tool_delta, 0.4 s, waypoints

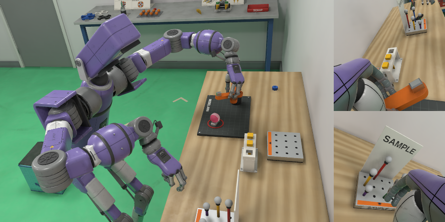R -71 798 770, 0 100 0, 74 0 -67, 45, tips 15 17 125, 24 77 125, 6 77 126, -10 40 66. L 201 780 1269, -20 98 -1, -32 -6 95, 20, tips 15 -27 124, 25 -61 125, 6 -62 125, -10 -43 56. Base. Camera 970, -6 55 83, 99 12 0

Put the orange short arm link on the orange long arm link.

R500500500500500500499t500501500i500500500m501498500r500500500 L500510502500500500486t505474491i497514494m499509496r500500500 B500500500
